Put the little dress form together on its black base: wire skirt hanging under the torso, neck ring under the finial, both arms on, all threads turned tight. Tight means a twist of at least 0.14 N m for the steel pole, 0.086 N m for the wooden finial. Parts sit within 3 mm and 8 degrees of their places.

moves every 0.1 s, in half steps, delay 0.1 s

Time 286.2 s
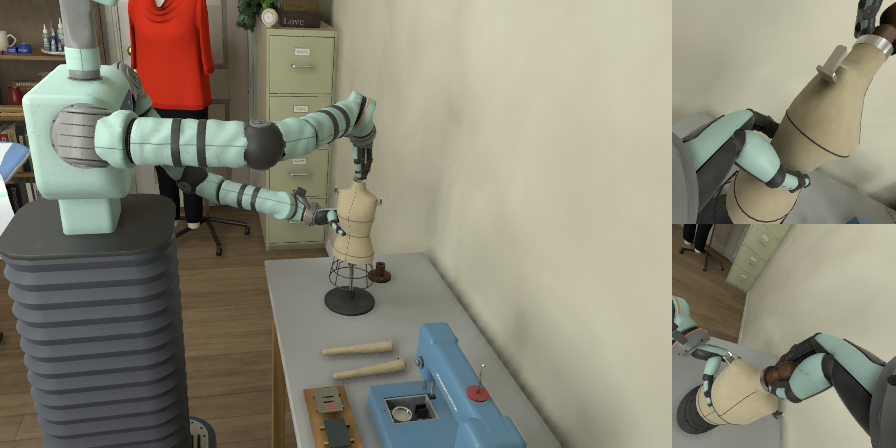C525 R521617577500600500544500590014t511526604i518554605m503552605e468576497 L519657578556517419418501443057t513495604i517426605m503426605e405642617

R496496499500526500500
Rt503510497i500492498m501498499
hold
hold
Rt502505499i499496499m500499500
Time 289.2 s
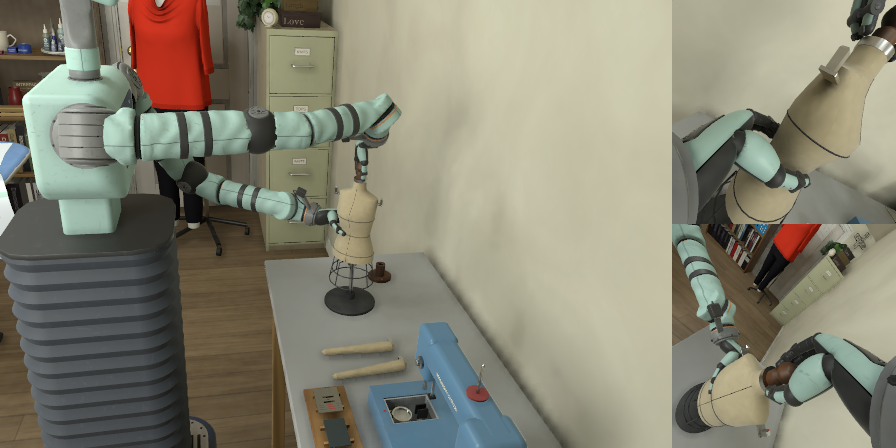C525 R521618576500600500486500599025t512520604i518558606m503558605e463576518 L519657577556517419418501443057t513495604i517426605m504426605e405642617

R492494499t500505500i500494500m500496500
R490494499499502502500t500505500i500494500m500496500
Rt500505500i500493499m500495500
Rt500499500i500498499m500495500
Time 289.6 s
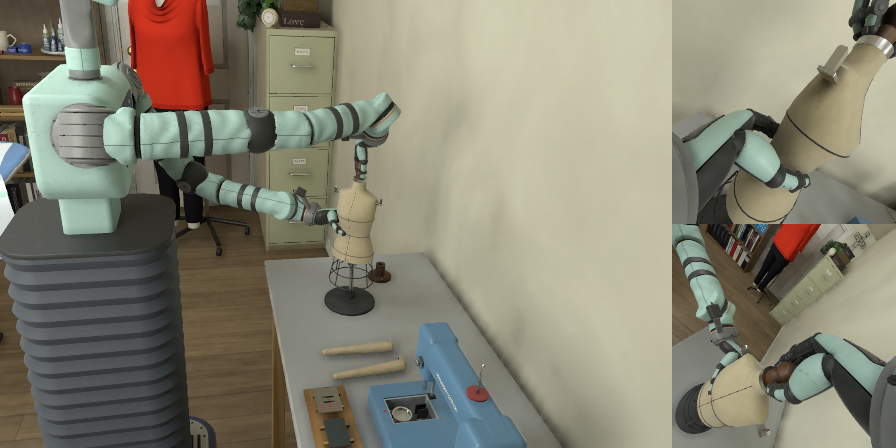C525 R521617577499600500487500599019t512523605i518554606m503554605e463576518 L519657577556517419418501443057t513495604i517426605m504426605e404642617

Rm500495500
R494496498501504498500m500495500
R494494498501520498500m500495500
R493496496500536500500t501505499i500499500m501500500
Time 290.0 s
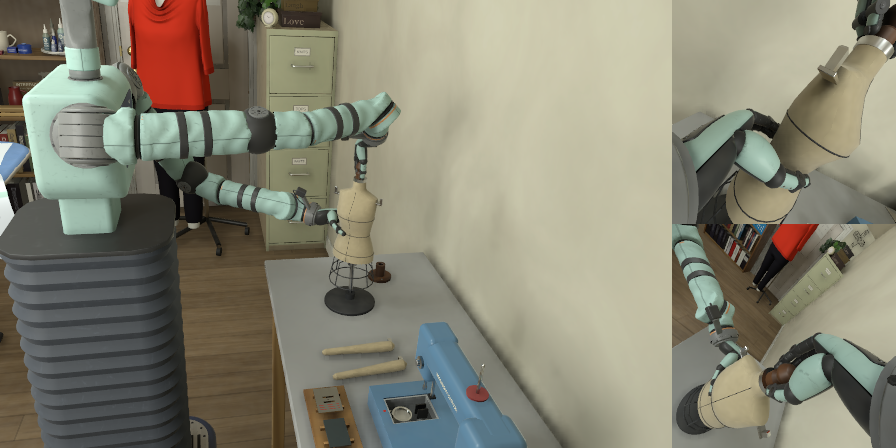C525 R521617577500600500488500599018t512521605i518553605m503550605e464576517 L519657577556517419418501443057t513495604i517426605m504426605e405642617

R494498494500544500500t501511498i499495499m501499499
R495498496502546501500t502516496i499492498m501497498e508496448
R496496501502546501500t502516495i499490496m500495497
R496496501500544500500t503516495i500489496m500494497
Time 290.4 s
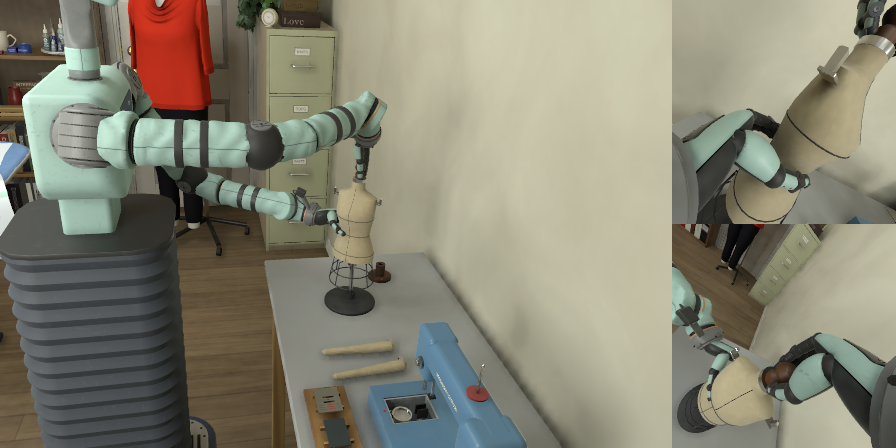C525 R521617576500600499519501598014t511524604i518552605m504549605e467578502 L519657577556517419418501443056t512495604i517426605m504426605e404642617

R496496501500544500500
R496496499503542499500t504515496
R496496499503526499500t505515496
R496496499500510500500
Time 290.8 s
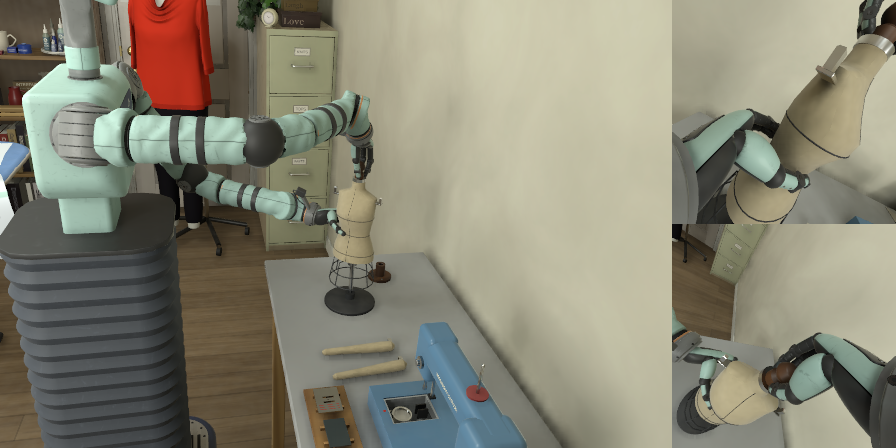C525 R521617577500600500550500587013t510525604i519552605m504549605e468574496 L519657577556517419418501443056t512495604i517426605m504426605e405642617

hold
hold
Rt505511497i498492497m500496498
Rt502504499i499497499m500499499
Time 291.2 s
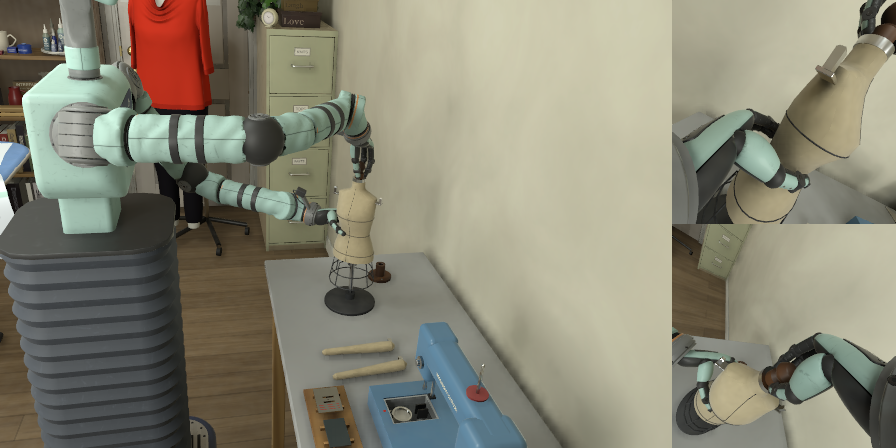C525 R521617577500600500554500584013t510525604i519552605m503549605e468574496 L519657577556517419418501443056t512495604i517426605m504426605e405642617

Rt500499500i500501500m500501500
Rt500499500i501501500m500501500
Rt500499500i501502500m500502500
Rt500498500i500502500m500502500
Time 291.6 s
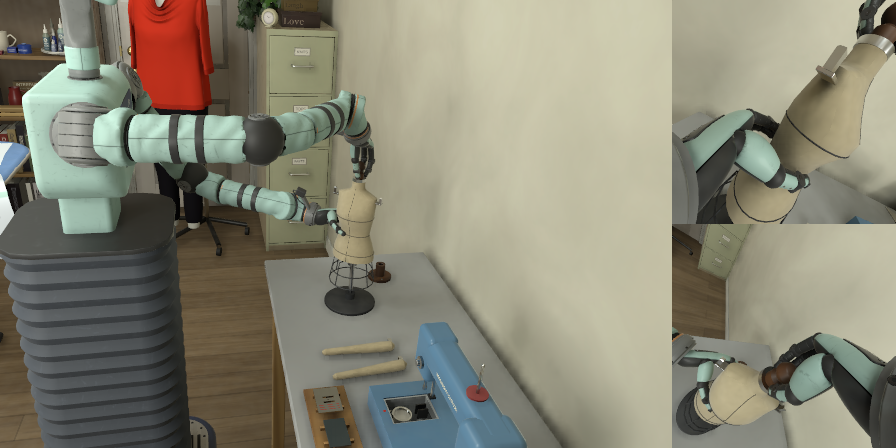C525 R521617577500600500554500584016t509523604i519554605m503550605e468574496 L519657577556517419418501443056t512495604i517426605m504426605e405642617

Rt501495500i500505500m500507500
Rt502496500i499504500m500507500
Rt502498500
Rt502501500i499501500
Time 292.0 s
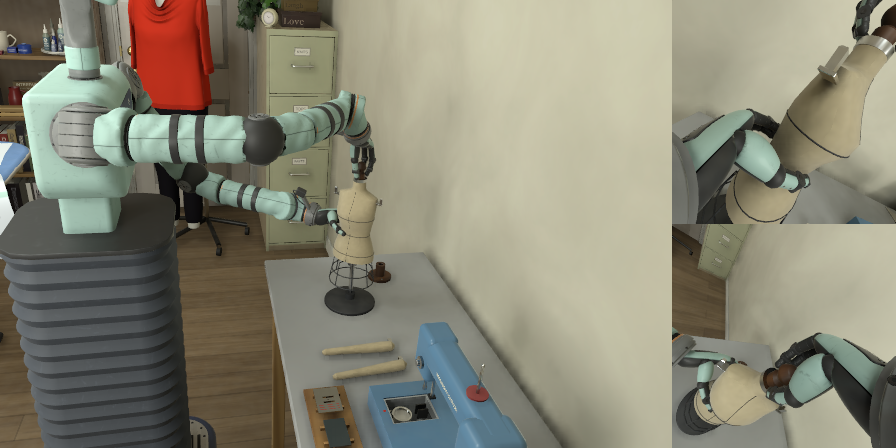C525 R521617577500600500554500584026t511519604i519558605m503557605e468574496 L519657577556517419418501443056t512495604i517426605m504426605e405642617

hold
hold
R496496499500494500500
R496496499500460500500
R496498499500430500500
